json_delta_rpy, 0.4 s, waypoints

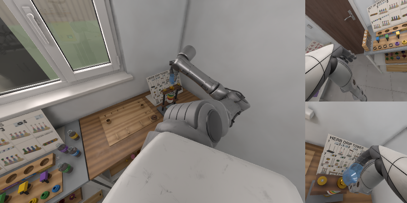R 218 -772 365, 0 0 -100, 53 -85 0, 49, tips 13 18 134, 26 83 135, 7 83 135, -11 47 60. L 451 510 373, 0 0 -100, -100 0 0, 104, tips 9 10 133, 25 -112 135, 6 -113 135, -11 -113 131. Base. Head -66 44. Camera 84 -76 775, 29 -66 -70, -91 -40 0

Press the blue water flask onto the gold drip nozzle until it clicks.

{"right": {"position": {"x": -0.5, "y": -0.5, "z": -10.1}, "rotation": {"roll": 0.0, "pitch": 0.2, "yaw": -0.1}, "grip": 0.32, "thumb": {"thumb_x": 2.0, "thumb_y": 19.0, "thumb_z": -3.0}, "index": {"index_x": -1.3, "index_y": -9.8, "index_z": -0.7}, "middle": {"middle_x": -0.1, "middle_y": -8.1, "middle_z": -2.0}, "ring": {"ring_x": 0.0, "ring_y": 0.1, "ring_z": 0.0}}, "left": {"position": {"x": 0.4, "y": -0.1, "z": -0.2}, "rotation": {"roll": -0.1, "pitch": 0.0, "yaw": 0.0}}, "base": {"forward": -0.1, "left": 0.0, "turn_left": 0.0}}
